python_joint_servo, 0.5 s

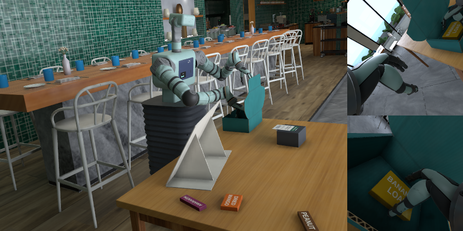R joints 58 31 -70 101 47 -95 110, 496 -35 37, 5 0 -100, 100 2 5, 81, tips 12 -10 103, 18 88 104, 4 89 106. L joints 14 56 5 139 85 -105 61, 402 280 203, 8 -2 -100, -96 25 -8, 50, tips 12 -8 105, 18 -70 105, 4 -70 105. Torso joints 251. Base. Camera 1260 -1893 642, -54 80 -26, 84 54 -10
right.servo_j([1.017, 0.542, -1.214, 1.765, 0.826, -1.666, 1.924])
right.gripper.move(0.081)
right.move_thumb(0.012, -0.010, 0.103)
right.move_index(0.018, 0.088, 0.104)
right.move_middle(0.004, 0.089, 0.106)
left.servo_j([0.239, 0.977, 0.085, 2.429, 1.487, -1.825, 1.070])
left.gripper.move(0.050)
left.move_thumb(0.012, -0.008, 0.105)
left.move_index(0.018, -0.070, 0.105)
left.move_middle(0.004, -0.070, 0.105)
torso.move(0.251)
base.move(0.000, 0.000, 0.000)

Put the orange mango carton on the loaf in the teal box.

right.servo_j([1.127, 0.595, -1.104, 1.908, 1.084, -1.892, 1.985])
right.move_thumb(0.013, -0.009, 0.104)
right.move_index(0.018, 0.088, 0.105)
left.servo_j([0.239, 0.978, 0.085, 2.430, 1.488, -1.825, 1.071])
left.move_index(0.018, -0.069, 0.106)
